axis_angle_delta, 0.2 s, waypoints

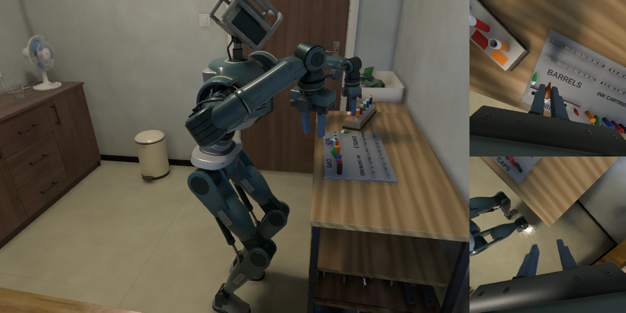R 369 -335 1112, 8 15 -99, 91 -42 0, 36. L 445 349 937, 11 4 -99, 33 -94 0, 12. Base. Camera 488 -1220 1486, -33 83 -45, 93 35 -5

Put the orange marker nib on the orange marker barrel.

right position: 0.0 0.0 0.0
left position: 0.4 2.5 0.2; rotation: 0.16 -0.71 -0.68 16.8; gripper: 0.0
